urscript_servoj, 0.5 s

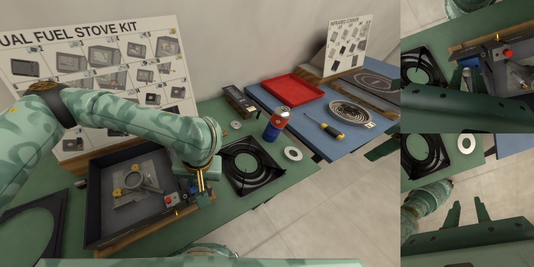R joints 76 93 -54 125 143 -126 57, 334 -426 257, 0 -1 -100, 34 -94 1, 32. L joints 93 14 -95 123 116 -106 -42, 312 7 136, 0 0 -100, 9 100 0, 21. Torso joints 313. Base. Head 0 50. Camera 153 0 545, 64 0 -76, 0 -100 0
servoj([1.3302, 1.6301, -0.9407, 2.1863, 2.5017, -2.1956, 1.0031]) # right
rq_move(181) # right
servoj([1.6208, 0.2393, -1.6607, 2.1408, 2.0213, -1.8506, -0.7417]) # left
rq_move(206) # left
set_torso([0.313])
set_base([0.000, 0.000, 0.0000])
set_head([-0.0004, 0.8703])

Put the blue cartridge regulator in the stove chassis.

servoj([1.5720, 0.2295, -1.6890, 2.1180, 1.9598, -1.8388, -0.7549]) # left
rq_move(255) # left
set_base([0.000, 0.000, -0.0003])
